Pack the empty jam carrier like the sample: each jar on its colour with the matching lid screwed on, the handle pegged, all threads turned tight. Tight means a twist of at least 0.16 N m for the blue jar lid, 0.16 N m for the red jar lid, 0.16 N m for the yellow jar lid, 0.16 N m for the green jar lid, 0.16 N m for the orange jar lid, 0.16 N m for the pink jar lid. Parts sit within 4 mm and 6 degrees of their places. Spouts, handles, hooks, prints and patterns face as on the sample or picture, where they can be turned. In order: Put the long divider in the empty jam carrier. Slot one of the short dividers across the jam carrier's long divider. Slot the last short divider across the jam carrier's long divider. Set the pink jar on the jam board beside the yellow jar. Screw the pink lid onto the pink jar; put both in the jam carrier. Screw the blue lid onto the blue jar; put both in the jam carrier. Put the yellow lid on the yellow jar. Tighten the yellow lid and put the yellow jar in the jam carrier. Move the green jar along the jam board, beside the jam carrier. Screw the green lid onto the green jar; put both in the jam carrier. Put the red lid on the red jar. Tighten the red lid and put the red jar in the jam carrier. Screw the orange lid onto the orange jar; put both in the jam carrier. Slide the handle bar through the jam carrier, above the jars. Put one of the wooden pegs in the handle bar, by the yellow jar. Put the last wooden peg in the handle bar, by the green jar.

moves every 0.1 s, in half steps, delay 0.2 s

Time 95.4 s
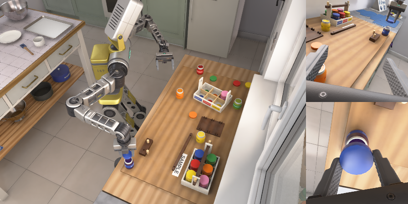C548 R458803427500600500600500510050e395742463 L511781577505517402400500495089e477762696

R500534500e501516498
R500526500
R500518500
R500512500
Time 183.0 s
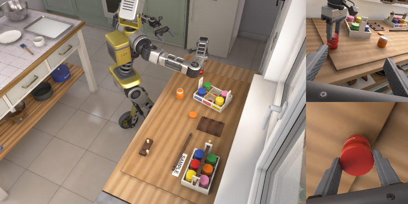C548 R577814620500600500488500599050e553761551 L519781665554517418416500445090e429762750

R501504498500606500500e500498500
R501504498500608500500
R500504500501606502500
R500504500501606502500
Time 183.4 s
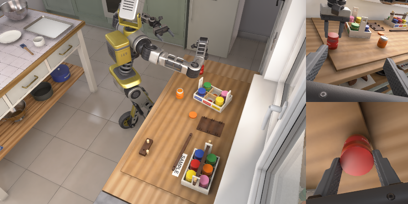C548 R577814620501600500562499579050e553762551 L519781665554517418416500445090e429762750

R500504500500606500500
R498504499500606500500
R498504499501604502500
R498504501501604502500
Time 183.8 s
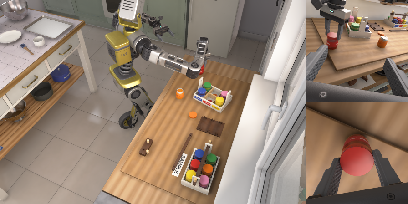C548 R577814620501600500599499511050e553763552 L519781665554517418416500445090e429762750

R498504501501606502500
R498504501500606500500
R498504501500606500500
R498504501501606502500e500500500
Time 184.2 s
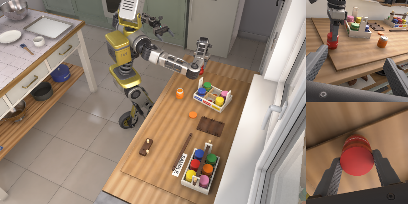C548 R577814620500600500578500437050e553764552 L519781665554517418416500445090e429762750

R500504500501604502500
R498504501501604502500
R498504501500604500500
R498504501500596500500
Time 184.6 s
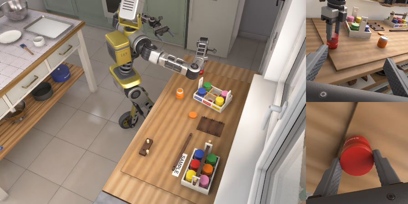C548 R577815620500600500511500401050e553765552 L519781665554517418416500445090e429762750

R498504501501584502500
R498504501501550502500
R498504501500518500500
hold
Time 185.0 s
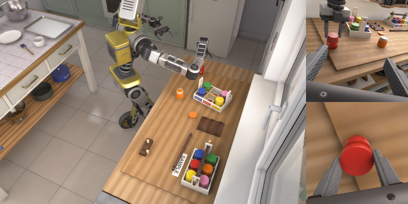C548 R577815620500600500447500415050e553766552 L519781665554517418416500445090e429762750

hold
R498488501501496502500
R497472505501486502500
R497466526502456499500
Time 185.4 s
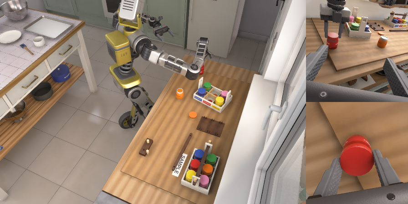C548 R577815620501600500445500417050e553766552 L519781665554517418416500445090e429762750

R493470548499426498500
R491480561499412498500
R491488567500406500500
R491492569500404500500
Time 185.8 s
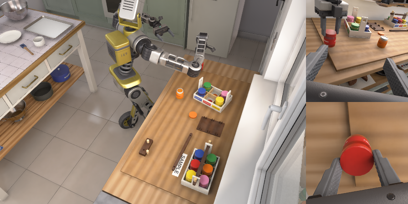C548 R576809625500600500474500404050e555765557 L519781665554517418416500445090e429762750

R491496569500404500500
R491498569502404499500
R491498569502404499500
R491498569500404500500
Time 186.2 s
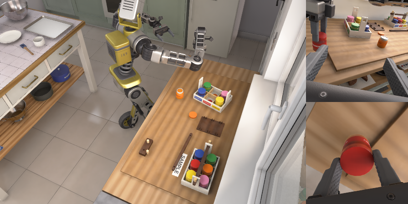C548 R574807642500600500552500414050e558764571 L519781665554517418416500445090e429762750

R491498567500408500500
R491498559502418499500
R493500548502432499500
R495498533502454499500
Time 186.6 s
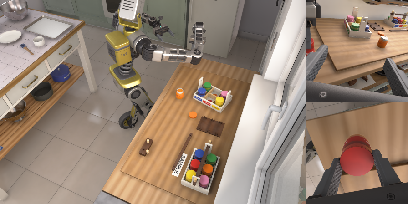C548 R572807657500600500595500468050e559763585 L519781665554517418416500445090e429762750

R497498520500472500500
hold
R501500502500496500500
hold
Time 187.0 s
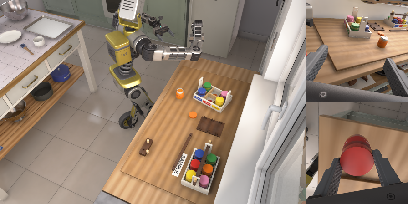C548 R571807663500600500600500499050e559762592 L519781665554517418416500445090e429762750

hold
B500500499
B500500491
B500500476
R499498498 B500500459
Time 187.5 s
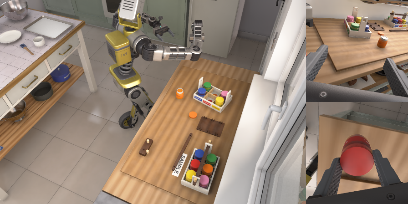C548 R571807663500600500600500500050e559762593 L519781665554517418416500445090e430762750

B500500446
R501498498 B500500437
L499500498 B500500434
B500500436
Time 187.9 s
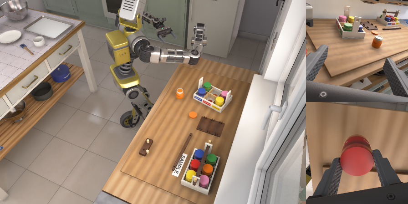C548 R575807649500600500599500489050e555762580 L523781657544517412411500455090e444762751

B500500443
B500500453
B500500468
B500500485
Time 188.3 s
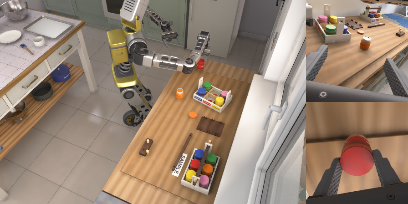C548 R578807623500600501595500470050e545762560 L528781641526517405404500473090e469762749

R499498504 L499500504
hold
hold
hold
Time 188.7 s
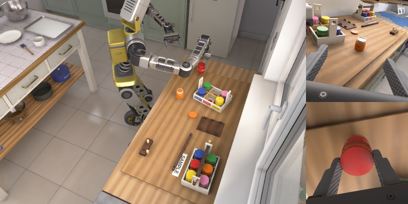C548 R578807615500600501593500464050e541762554 L529781636521517404402500479090e476762748

L525500501
L557504502
L592514500500496500500
L614528497500494500500
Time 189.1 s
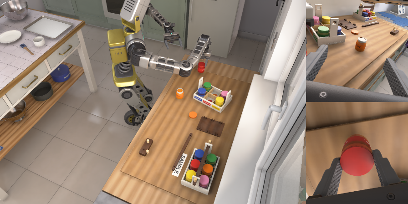C548 R577807616500600500593500464050e541762555 L531781637521517404402500479090e477763747

L617548492500492500500
L608568484500488500500
L594584472500484500500
L580592459500484500500e544558431
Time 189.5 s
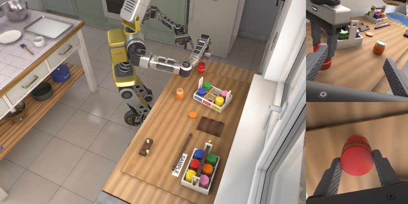C548 R578807616500600500593500464050e541762554 L554787636524517404403500476090e490769739

L563590444502488499500
L549580433
L534558433
L524536441500498500500
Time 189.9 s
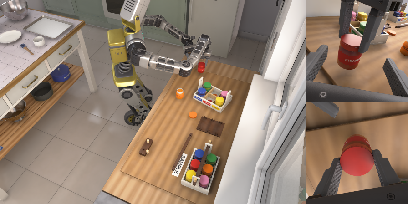C548 R578807616500600500593500464050e541762554 L571804629532517407406500467090e500781723

L517520457
L508510472500498500460
L503504489500498500460
L501500496500500500460
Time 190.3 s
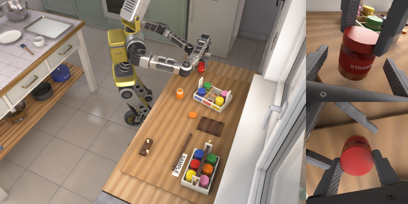C548 R578807616500600500593500464050e541762554 L578815615534517407406500466090e505788709

L499500498500500500460
L498500499500500500490
L498500501502500499490
L498500501502502499490
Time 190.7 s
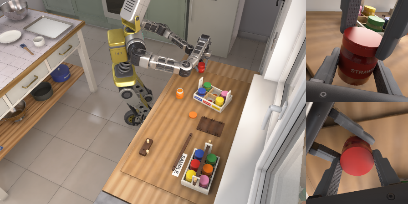C548 R578807616500600500593500464050e541762554 L579816613535517408406500465051e505789708

hold
L499500498500500500500
hold
hold
R501498502500536500500
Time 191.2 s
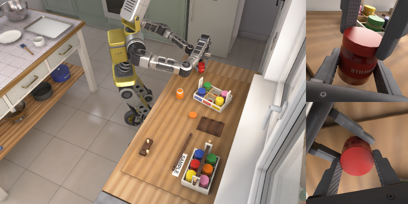C548 R577807616500600500593500464050e541762554 L579816613534517408406500465051e505788708

R501500502500572500500
R501500502500592500500
R500500500500602500500
R502500499499606498500
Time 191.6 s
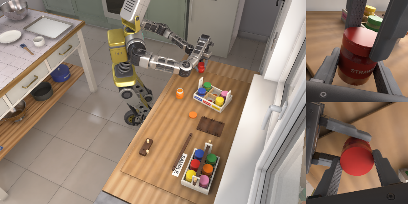C548 R577807616499600500575501434050e541762555 L579816613535517408406500465051e505788708

R502500499499606498500
R502500499500606500500
R502500499500606500500
R500500500500606500500
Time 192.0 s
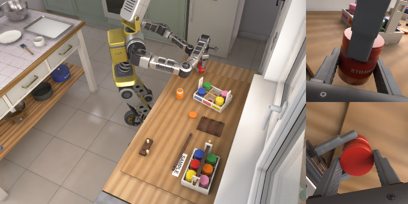C548 R577807616500600500506500400050e540764555 L579816613535517408406500465051e505788708

R500500500499606498500
R502500499499606498500
R502500499500604500500e499500498
R502500499500598500500
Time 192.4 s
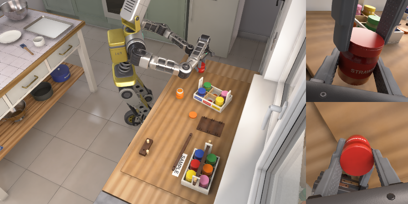C548 R577807616500600500433500426050e540766555 L579816613534518408406500465051e506788708

R501500498500584500500
R500500500499552498500
R500500500
hold
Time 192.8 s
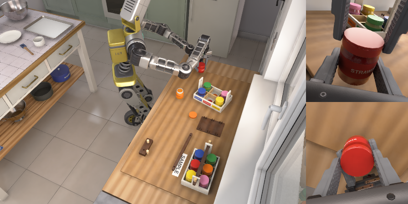C548 R577807616500600500402500482050e540767556 L578816613534518407406500466051e506788708

hold
L500498500500498500539
hold
hold
hold
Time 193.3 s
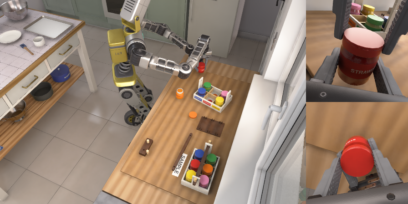C548 R577807616500600500401500485050e540767556 L578816613533517407406500466059e506788708

L496498514
L488490535
R500484500500502500500 L475470557
R499458498e506474498 L464442575500502500500
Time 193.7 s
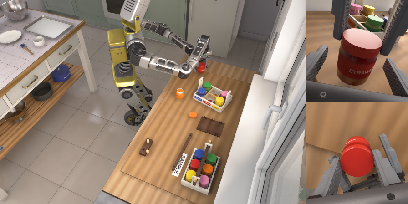C548 R578808616500600500401500486050e540767556 L578815614534517408406500465090e505788709

R500426485500502500500e508442485 L450420578500506500500
R502398466500504500500e505410467 L436408565500510500500
R507392439500506500500e493394448 L422406546500514500500e478464544
R511408411500508500500e479402431 L407414530500514500500e452438564
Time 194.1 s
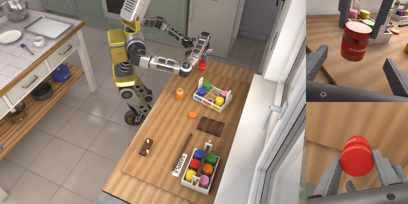C548 R578799614500600500401500487050e541761554 L570804629533518407406500467090e498780726

R513434390501508502500e469438424 L394432517500512500500e451432560
R513460377501506502500 L392450507498510501500e445454548
R514480371500506500500 L400468501498508501500
R515492368498506499500 L416482498
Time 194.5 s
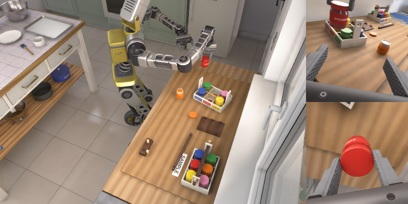C548 R580779596500600500400500493050e537742540 L551786637524518405403501475090e488767741

R515504368498506499500 L437492498
R515512370500506500500 L460498497
R513522381500506500500 L479500498500502500500
R511532403498506501500
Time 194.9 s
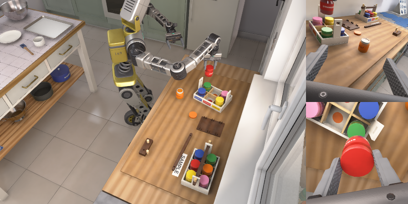C548 R583777568500600500400500497050e528742525 L532781637522517404402500478090e477763747

R507536433
R504532465500502500500
R502522487
hold
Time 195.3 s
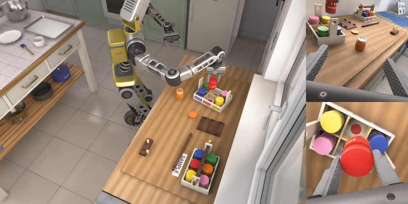C548 R585784546500600500400500501050e521745517 L529781636521517404402500479090e476762748

hold
hold
hold
hold
R499498502
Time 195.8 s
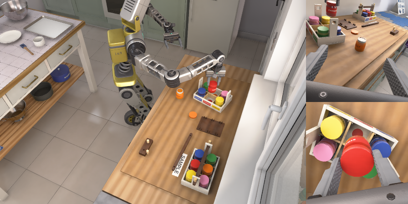C548 R585787544500600500400500501050e520746516 L530781636521517404402500479090e476762747

hold
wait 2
R499520498499502498500
R499542498499504498500
R498564499
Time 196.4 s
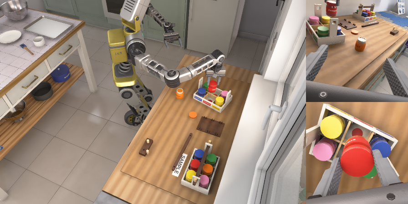C548 R585787545500600500400500501050e520746516 L530781636521517404402500479090e476762747

R498574501
R499572498499500498500
R499560498
R500546500
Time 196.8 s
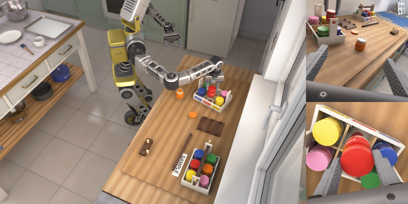C548 R585800544501600500400501503050e519751515 L530781636521517404402500479090e476762747

R501534502
R500524500
R500514500
hold
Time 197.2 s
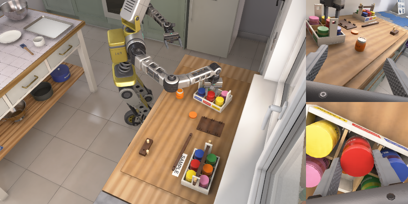C548 R585811544502600500400502503050e518754514 L530781636521517404402500479090e476762747

hold
R500502500500500500510
R500502500500500500508
hold
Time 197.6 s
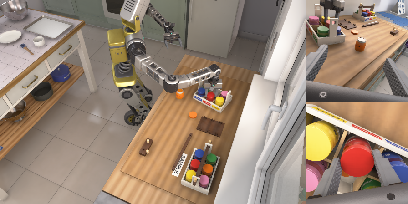C548 R585813544501600499400501503050e518755515 L529781636521517404402500479090e476762747

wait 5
R499500498
hold
hold
hold
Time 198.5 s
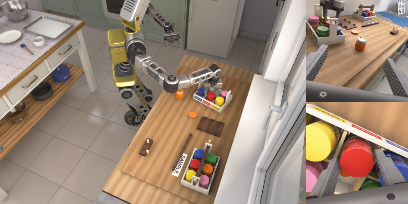C548 R585813544501600499400501503058e518755515 L530781636521517404402500479090e476762747

R500482500
R498464499500496500500
R488458489500470500500
R477462478500442500512
